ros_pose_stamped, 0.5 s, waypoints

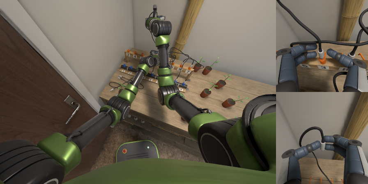R 855 -238 1252, 88 -43 -21, -42 -90 11, 5, tips 0 -11 128, 12 11 130, -12 12 130. L 766 -268 1028, 88 -32 -35, -41 -88 -23, 22, tips 0 20 129, 12 -19 131, -12 -19 131. Base. Camera 103 -11 1608, 50 -7 -86, -13 -99 0
right_pose: {position: {x: 0.8552, y: -0.2376, z: 1.2524}, orientation: {x: 0.767, y: -0.133, z: 0.601, w: 0.179}}
right_gripper: {position: 0.0049}
right_thumb: {thumb_x: 0.0000, thumb_y: -0.0107, thumb_z: 0.1275}
right_index: {index_x: 0.0115, index_y: 0.0110, index_z: 0.1300}
right_middle: {middle_x: -0.0115, middle_y: 0.0117, middle_z: 0.1302}
left_pose: {position: {x: 0.7655, y: -0.2676, z: 1.0281}, orientation: {x: 0.786, y: -0.239, z: 0.569, w: 0.029}}
left_gripper: {position: 0.0222}
left_thumb: {thumb_x: 0.0000, thumb_y: 0.0199, thumb_z: 0.1294}
left_index: {index_x: 0.0115, index_y: -0.0194, index_z: 0.1306}
left_middle: {middle_x: -0.0115, middle_y: -0.0192, middle_z: 0.1310}
base: {forward: 0.0000, left: 0.0000, turn_left: 0.000}

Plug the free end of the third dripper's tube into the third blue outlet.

right_pose: {position: {x: 0.8551, y: -0.2375, z: 1.2525}, orientation: {x: 0.768, y: -0.133, z: 0.601, w: 0.179}}
right_gripper: {position: 0.0000}
right_thumb: {thumb_x: 0.0000, thumb_y: -0.0009, thumb_z: 0.1216}
right_index: {index_x: 0.0115, index_y: 0.0032, index_z: 0.1259}
right_middle: {middle_x: -0.0115, middle_y: 0.0028, middle_z: 0.1259}
left_pose: {position: {x: 0.7643, y: -0.2628, z: 1.0438}, orientation: {x: 0.776, y: -0.138, z: 0.607, w: 0.102}}
left_gripper: {position: 0.0220}
left_thumb: {thumb_x: 0.0000, thumb_y: 0.0201, thumb_z: 0.1295}
left_middle: {middle_x: -0.0115, middle_y: -0.0194, middle_z: 0.1309}
base: {forward: -0.0001, left: -0.0002, turn_left: 0.000}
